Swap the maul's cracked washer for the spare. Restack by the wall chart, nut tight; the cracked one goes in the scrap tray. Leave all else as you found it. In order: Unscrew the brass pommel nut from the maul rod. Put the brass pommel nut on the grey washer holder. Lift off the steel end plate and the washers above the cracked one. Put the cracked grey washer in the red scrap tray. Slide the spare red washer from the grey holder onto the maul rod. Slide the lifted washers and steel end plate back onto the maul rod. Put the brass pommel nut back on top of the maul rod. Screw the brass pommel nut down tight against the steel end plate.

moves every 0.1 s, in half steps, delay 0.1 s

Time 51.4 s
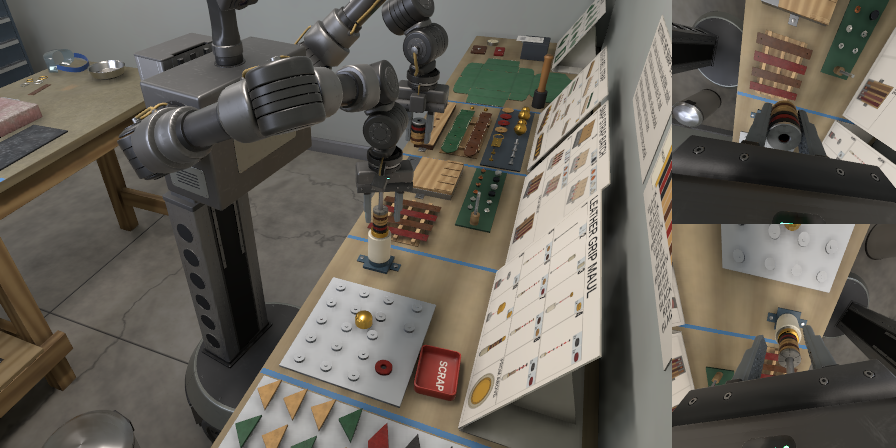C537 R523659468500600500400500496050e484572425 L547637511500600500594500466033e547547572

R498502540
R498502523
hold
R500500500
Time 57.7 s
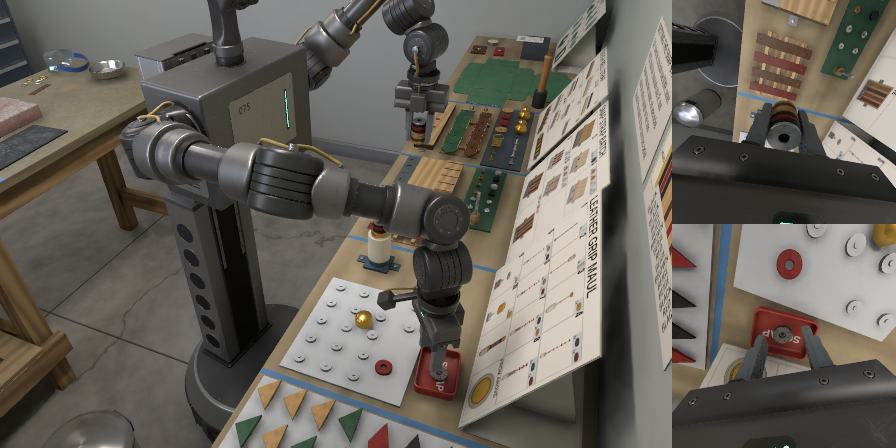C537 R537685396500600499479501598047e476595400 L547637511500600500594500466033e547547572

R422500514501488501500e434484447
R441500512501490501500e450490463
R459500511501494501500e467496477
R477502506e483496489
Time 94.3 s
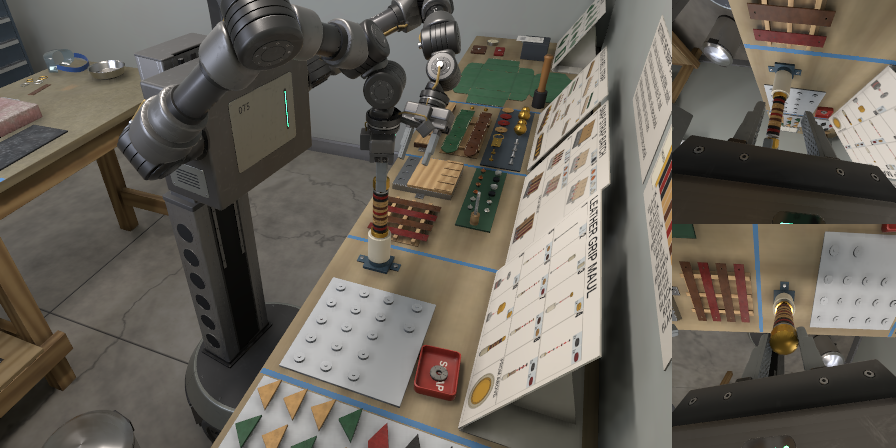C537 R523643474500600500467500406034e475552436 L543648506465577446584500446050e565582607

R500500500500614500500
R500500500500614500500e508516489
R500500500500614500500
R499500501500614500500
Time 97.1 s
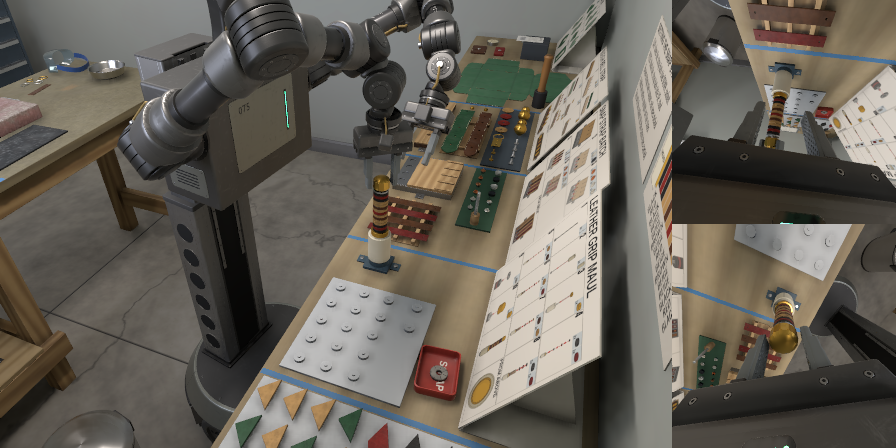C537 R523643474500600500409500458043e476552436 L543648506465577446584500446050e565582607

R500498500501388499500e488480516
R500500500500386500500
R500500500500386500500
R500500500500386500500
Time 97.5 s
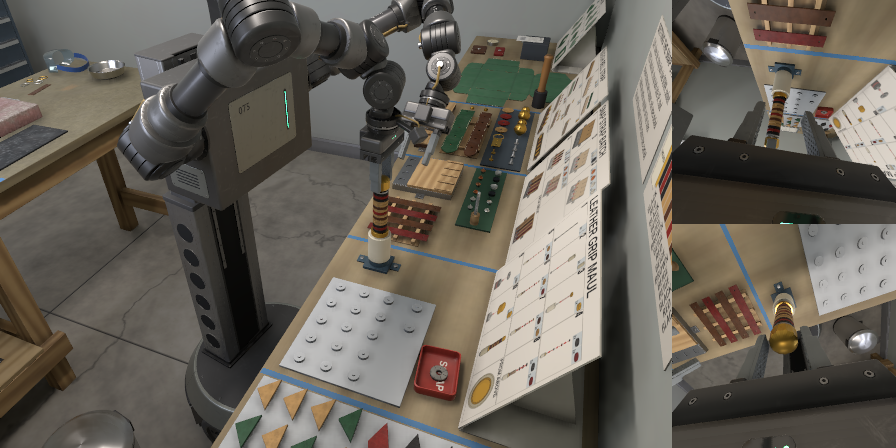C537 R523643474500600500469500405043e474548440 L543648506465577446584500446050e565582607

R500498500500386500500e488480519
R500500500500388500500
R500500500500388500500
R500500500500386500500e488484521
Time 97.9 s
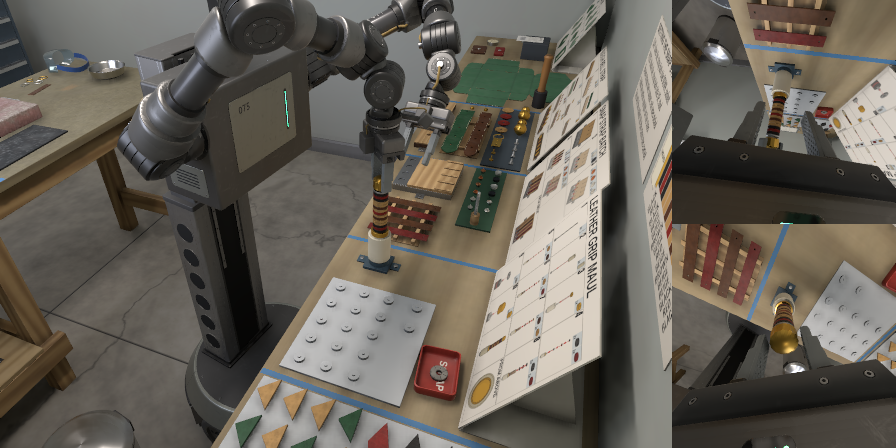C537 R523643474500600499550500413043e472545444 L543648506465577446584500446050e565582607

R499498499501386501500
R499498499501386501500
R500500500501388499500
R500500500501388499500e497494509
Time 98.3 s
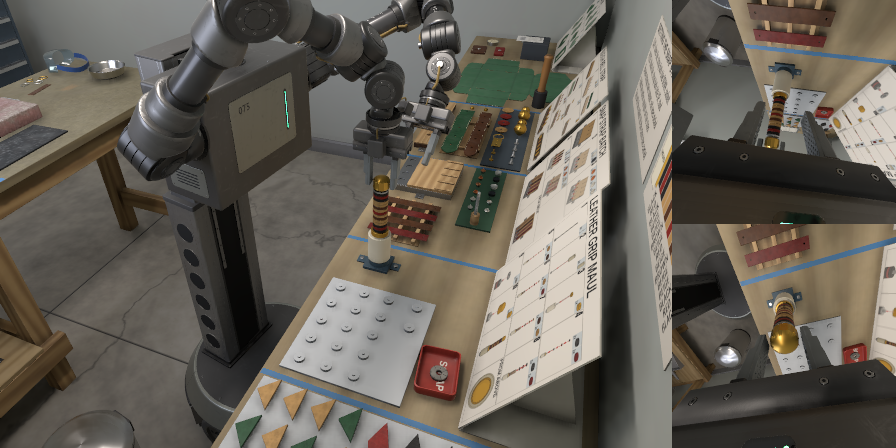C537 R523643474500600500598500480043e469542448 L543648506465577446584500446050e565582607

R500500500500394500500e500498503
R500500500500432500500
R500500500500476500500
hold
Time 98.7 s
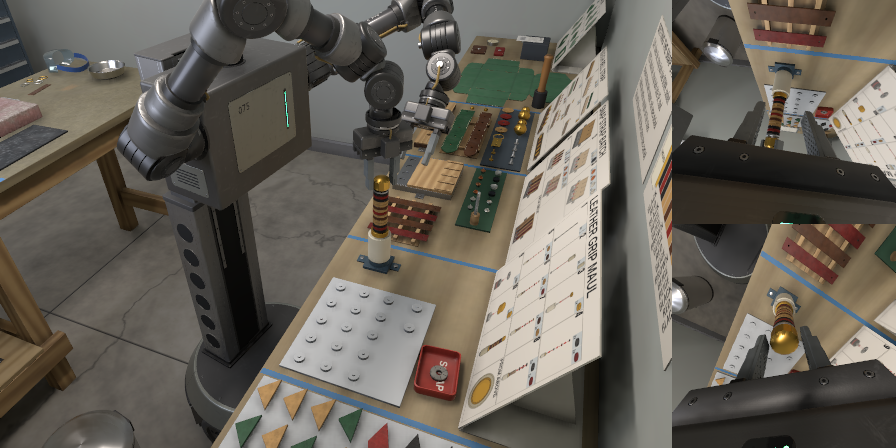C537 R523643474500600500592500539043e469542449 L543648506465577446584500446050e565582607

R500500500500500500460
R500500500500500500460
R500500500500500500460
R499500499500500500490
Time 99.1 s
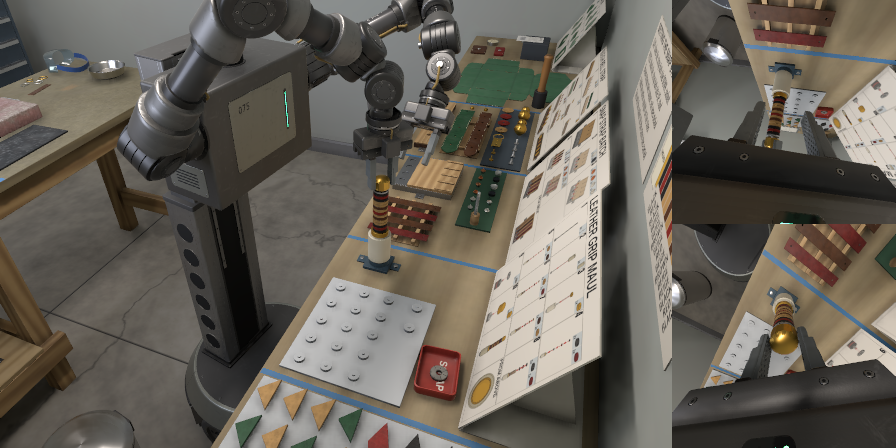C537 R523643474500600500592500540035e469542449 L543648506465577446584500446050e565582607

R497500500500508500490
R499500501500548500490
R500500500500588500500
R500500500500610500500
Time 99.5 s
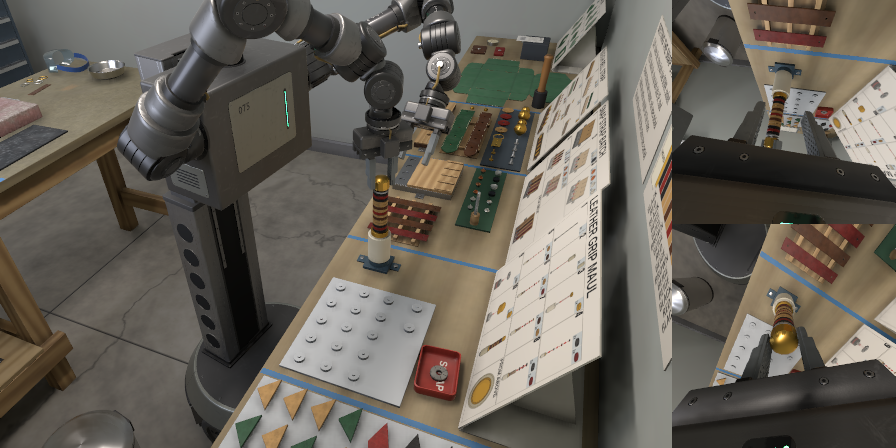C537 R523643474500600500598500517035e470543447 L543648506465577446584500446050e565582607

R499500499500612500500
R499500499500612500500
R500500500500614500500
R500500500500614500500e510514484
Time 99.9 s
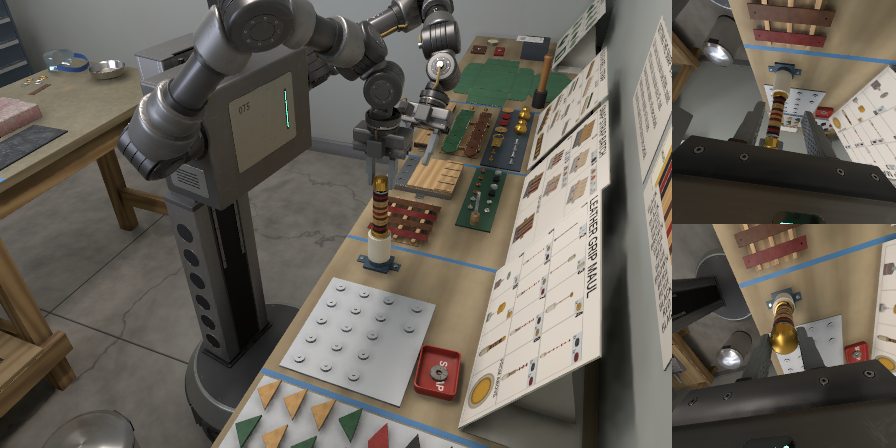C537 R523643474500600500580500439035e473547441 L543648506465577446584500446050e565582607

R500500500500614500500
R500500500500612500500
R500500500500614500500
R500500500500614500500e507516484
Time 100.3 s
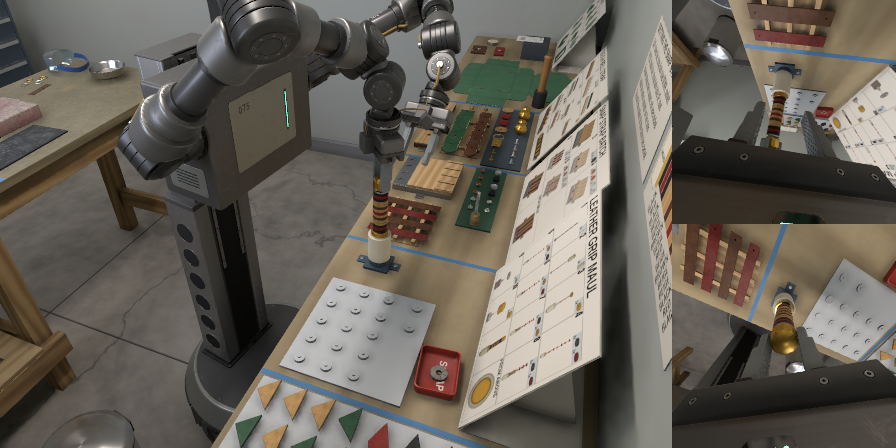C537 R523643474500600500508500400035e475550437 L543648506465577446584500446050e565582607

R499500501500612500500
R499500501500614500500
R500500500500614500500
R500500500500612500500e510516487
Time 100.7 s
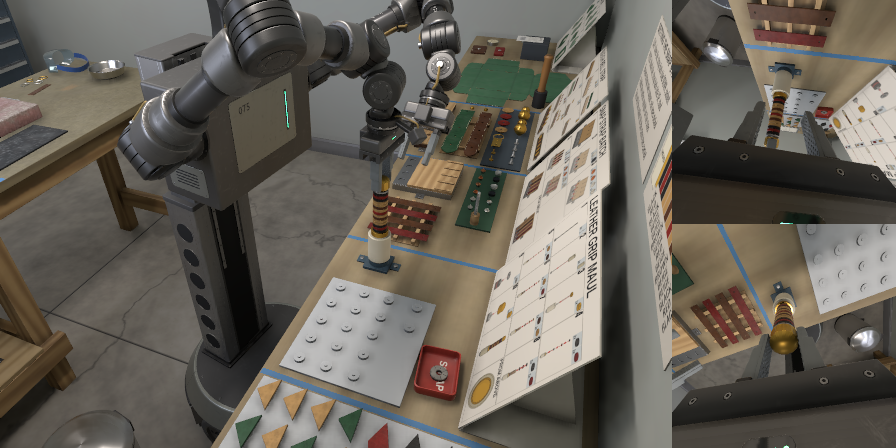C537 R523643474500600500431500428035e477555434 L543648506465577446584500446050e565582607

R500500500500612500500
R499500501500614500500
R499500499500614500500e508516491
R499500499500614500500
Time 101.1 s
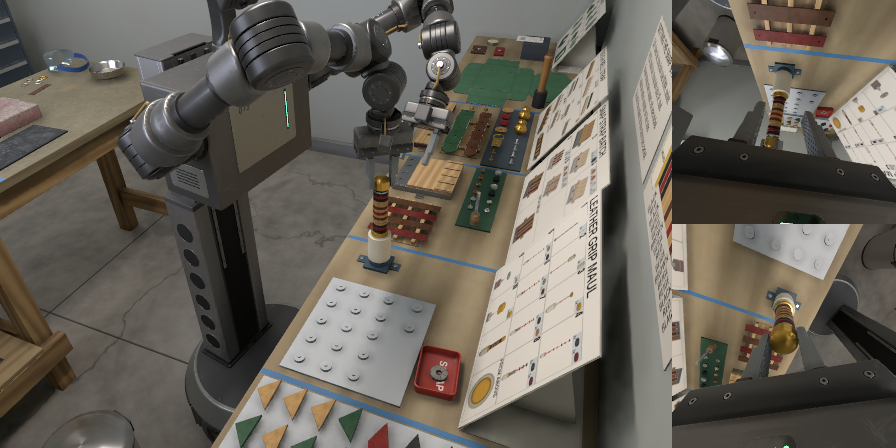C537 R523643474500600500400500503035e479558432 L543648506465577446584500446050e565582607

R500500500500612500500e503506497
R500500500500614500500e500498503
R499500501500606500500
R499500501500566500500
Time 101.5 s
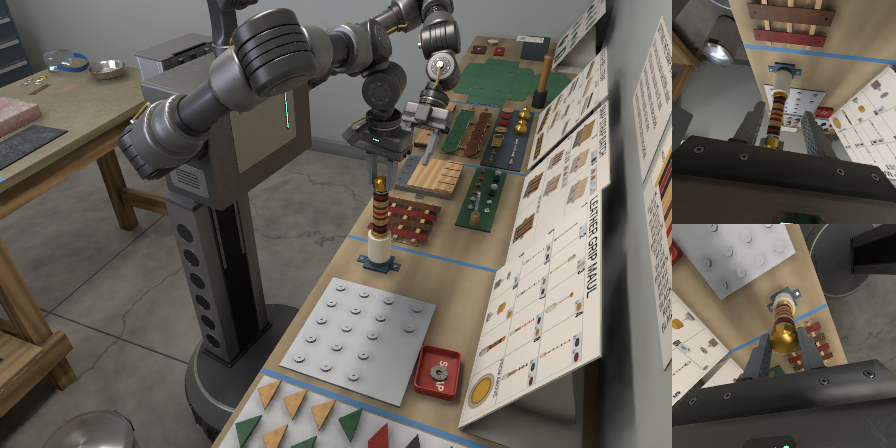C537 R523643474500600500435500576035e479559431 L543648506465577446584500446050e565582607

R500500500500526500500
hold
hold
R499500499500500500510
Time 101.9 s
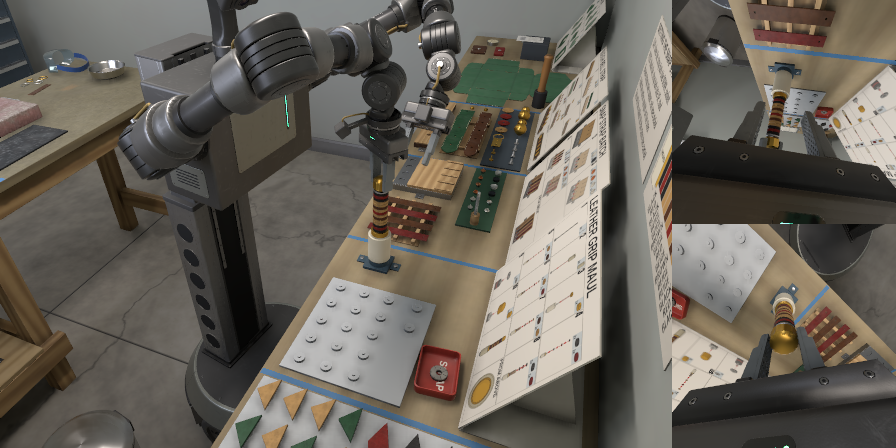C537 R523643474500600500451500587035e480560431 L543648506465577446584500446050e565582607

R499500499500500500509
hold
hold
R500498500500492500500
